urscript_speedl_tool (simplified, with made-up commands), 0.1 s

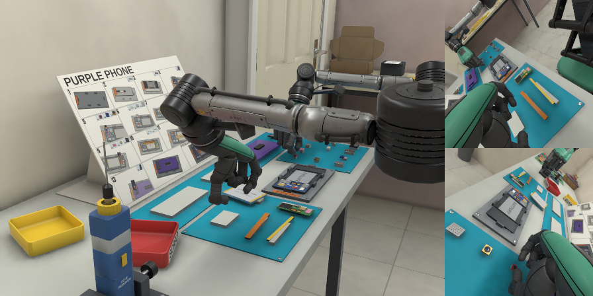R 197 396 1152, 0 100 -1, -48 0 -88, 5, tips 18 32 107, 18 62 108, 6 43 74, -10 40 66, -21 39 60. L 26 338 728, 0 100 0, -66 0 -75, 29, tips 16 -17 107, 17 -77 108, 6 -44 74, -10 -40 66, -21 -39 59. Base. Camera 1263, 0 31 95, 100 -1 0

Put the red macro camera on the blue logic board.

right: speedl(in_tool([-0.004, 0.005, 0.029, 0.00, 0.00, 0.00]), a=5)
right: rq_move(242)
right: set_thumb([0.000, 0.000, 0.000])
right: set_index([0.000, 0.000, 0.000])
right: set_middle([0.000, 0.000, 0.000])
right: set_ring([0.000, 0.000, 0.000])
right: set_little([0.000, 0.000, 0.000])
left: speedl(in_tool([0.000, 0.000, 0.000, 0.00, 0.00, 0.00]), a=5)
left: rq_move(179)
left: set_thumb([0.000, 0.000, 0.000])
left: set_index([0.000, 0.000, 0.000])
left: set_middle([0.000, 0.000, 0.000])
left: set_ring([0.000, 0.000, 0.000])
left: set_little([0.000, 0.000, 0.000])
set_base([0.000, 0.000, 0.00])
